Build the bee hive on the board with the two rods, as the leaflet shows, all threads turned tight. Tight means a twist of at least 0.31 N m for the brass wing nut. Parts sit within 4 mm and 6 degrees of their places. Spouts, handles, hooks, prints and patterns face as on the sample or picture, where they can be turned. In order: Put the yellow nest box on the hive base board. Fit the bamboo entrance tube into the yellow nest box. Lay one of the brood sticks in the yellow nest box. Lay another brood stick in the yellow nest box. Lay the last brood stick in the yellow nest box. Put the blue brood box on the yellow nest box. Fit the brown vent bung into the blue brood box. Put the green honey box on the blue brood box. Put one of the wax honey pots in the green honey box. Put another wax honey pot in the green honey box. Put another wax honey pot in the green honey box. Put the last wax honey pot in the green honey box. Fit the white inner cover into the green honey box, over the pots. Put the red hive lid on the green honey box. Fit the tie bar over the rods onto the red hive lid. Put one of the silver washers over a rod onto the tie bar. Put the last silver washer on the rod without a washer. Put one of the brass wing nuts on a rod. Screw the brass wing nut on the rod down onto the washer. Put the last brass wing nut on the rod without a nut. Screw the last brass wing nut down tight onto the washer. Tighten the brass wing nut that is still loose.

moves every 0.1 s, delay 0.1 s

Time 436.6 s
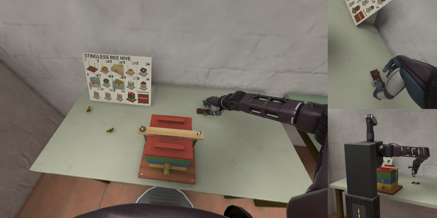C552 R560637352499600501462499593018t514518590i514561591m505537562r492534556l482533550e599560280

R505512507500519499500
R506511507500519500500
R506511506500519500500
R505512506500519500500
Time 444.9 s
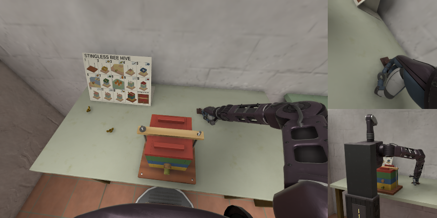C552 R562659353500600500459500591010t514524590i515556591m505537558r492534552l483533547e586565291

Rm500500497r500500498l500500498
R500500499i501494498r500500498l500500498
Rm500500498r500500498
Rm500500498r500500498l500501498
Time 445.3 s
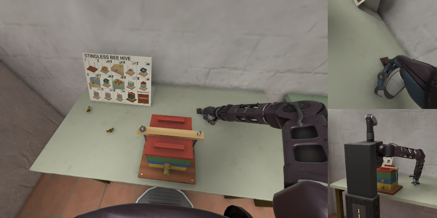C552 R562659353500600500459500591010t515524590i514556591m505537555r492534550l483533545e586565291

R498500499
hold
R499500499t500506498m500501499r499501499l500501499
hold
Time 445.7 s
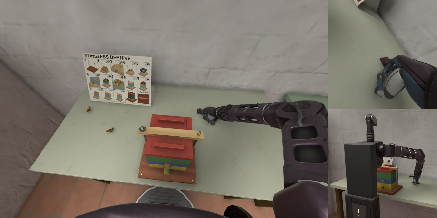C552 R562659353500600500459500591010t514524590i514556591m505537553r492534548l482534543e586565291

hold
R498489498
R497478496500498500500r500501499l500501500
R494466492500495500500e520482487
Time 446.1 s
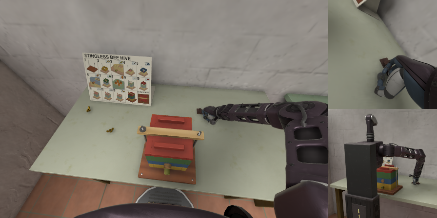C552 R562656353500600500459500591010t514524590i514556591m505538553r491534548l482535543e588565290

R488461486500492500500e523480482
R483457480500488500500e524483479
R479455475500484500500e523481477
R477454473500482500500e518479481
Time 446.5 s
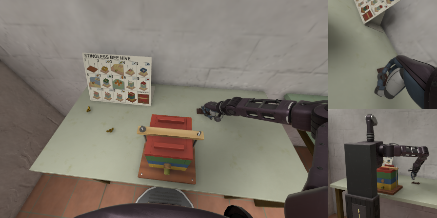C552 R557640347500600500447500585010t514524590i514556591m505538553r491535547l482535543e596557283

R476453472500482500500e515476483
R476455472500482500500
R476456472499482500500
R476454472499481500500
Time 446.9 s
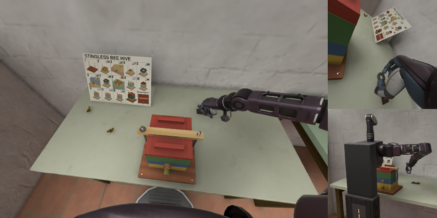C552 R548622336501600501427500568010t514523590i514556591m505538553r491535547l482535543e603549276

R476455472499481501500
R476455471499482501500e503482492
R476455471499482500500
R478459468499482500500
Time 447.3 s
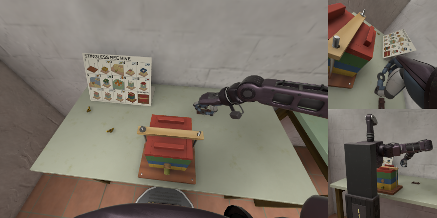C552 R538601323500600501410500544010t514524590i514556591m505538553r491535547l482535543e606539270

R480466465499482500500
R484476461499482500500
R487486459499483500500
R491496463499486500500e506500489
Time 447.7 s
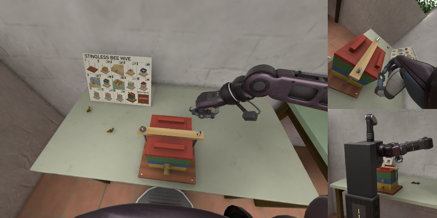C552 R532590307501600501402500520010t514524590i514556591m505538553r491535547l482535543e608537267

R494504469499490500500e504501491
R496510481499494500500
R498512492
R499509498
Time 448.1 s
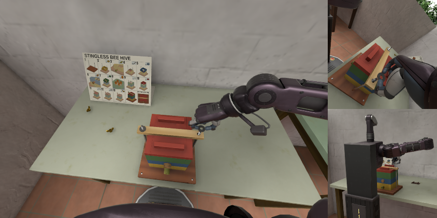C552 R530592299501600501401501510010t514524590i514556591m505538553r491535547l482535543e609537265

hold
R498501500
hold
R499500500
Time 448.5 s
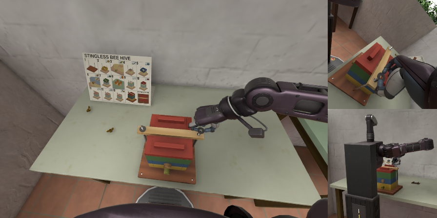C552 R530593299501600500401500510010t514524590i514556591m505538553r491535547l482535543e609538265

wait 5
R498500500
hold
hold
R499500500
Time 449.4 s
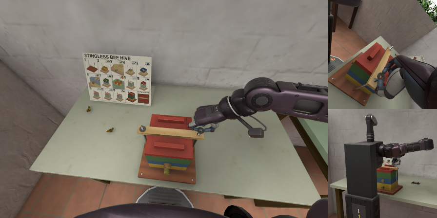C552 R530594299501600500401500510010t514524590i514556591m505538553r491535547l482535543e609538265

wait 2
R499502500
R499504499
R499504499
R499503499
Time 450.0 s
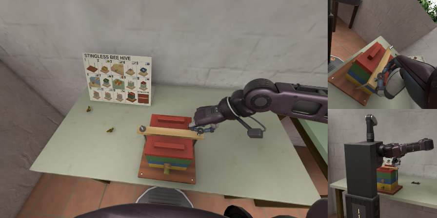C552 R530595299501600500401500510010t514524590i514556591m505538553r491535547l482535543e609538265

R499502499
hold
R499501500
hold
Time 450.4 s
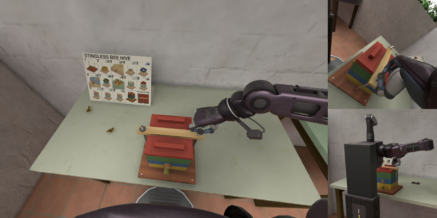C552 R530595299500600500401500510010t514524590i514556591m505538553r491535547l482535543e609539265

hold
R499500501
R498500500
hold
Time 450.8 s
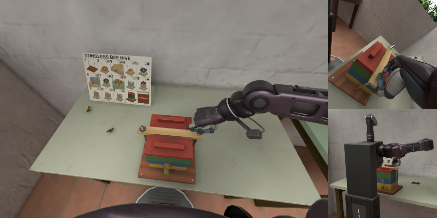C552 R530596299501600500401500510010t514523590i515556591m505538553r491535547l482535543e609539265

R498501499
hold
R499501500
hold
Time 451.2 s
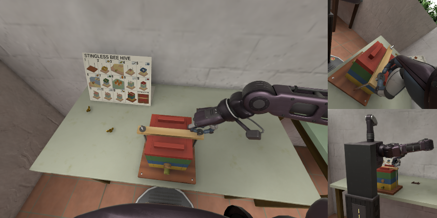C552 R530596299500600500401500510010t514523591i515556591m505538553r491535547l482535543e609539265

hold
hold
R499504500
R499508499
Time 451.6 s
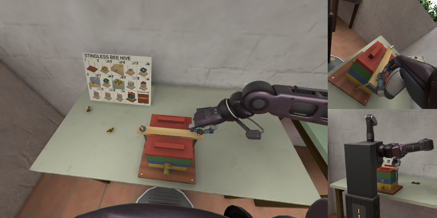C552 R530597299500600500401500510010t514523590i515556591m505538553r491535547l482535543e609539266

R499509499
R499508500
R499507500
R499506500
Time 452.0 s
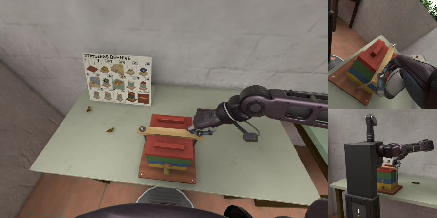C552 R530600299500600500401500510010t514523590i515556591m505538553r491535547l482535543e609540266

R499504499
R500502499
R499501499t501506497i501495499r500501500
R497501499
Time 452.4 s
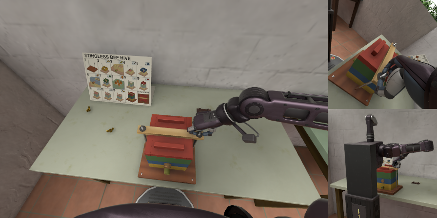C552 R531601299500600500401500510010t514523590i515555591m505538553r491535547l482535543e609541266

R497501500
R498501501
R499501500
hold
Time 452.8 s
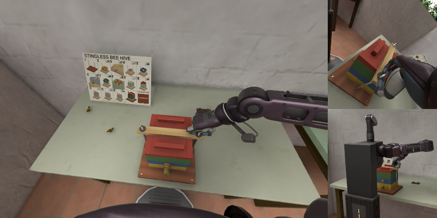C552 R530601299500600500401500510011t515523590i515555591m505538553r492536547l482535543e608541267

R499501499
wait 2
Rt500503499i500498500
Rt501500500i500499500
Rt500498500i500502500
Rt500495501i500504500
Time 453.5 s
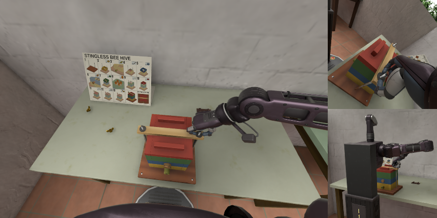C552 R530601299500600500401500510011t515523590i515555591m505538553r492536547l482535543e609541266

hold
Rt499497500
Ri499503501
hold
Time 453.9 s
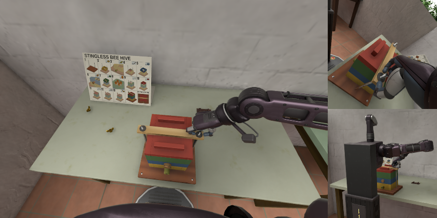C552 R530601299500600500401500510016t514519591i515558591m505538553r492536547l482535543e609541266

R499498500t500499500
R499492500
R499486500m500500501r500500501l500500501
R499480499m500499504l500498502e500490496
